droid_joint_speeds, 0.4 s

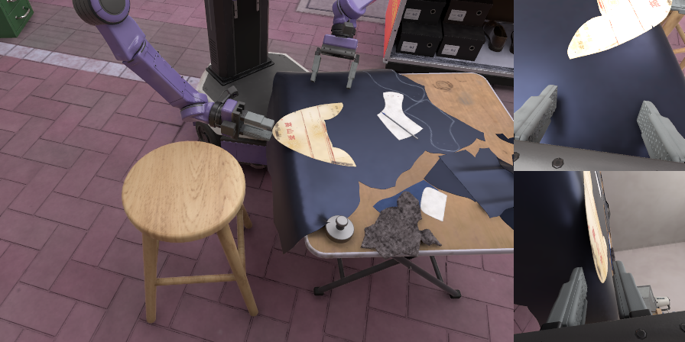R joints 80 71 31 109 -118 70 53, 420 -260 8, 80 59 -8, 7 5 100, 33. L joints 69 46 69 130 3 51 46, 371 4 19, 41 -56 -72, -80 -59 0, 94. Torso joints 411. Camera 999 -701 712, -52 37 -77, 58 82 0

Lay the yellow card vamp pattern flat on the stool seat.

[-0.02, -0.14, 0.05, -0.06, 0.13, 0.00, -0.02, 0.65, 0.00, 0.00, 0.00, 0.00, 0.00, 0.00, 0.00, 0.00, 0.000]
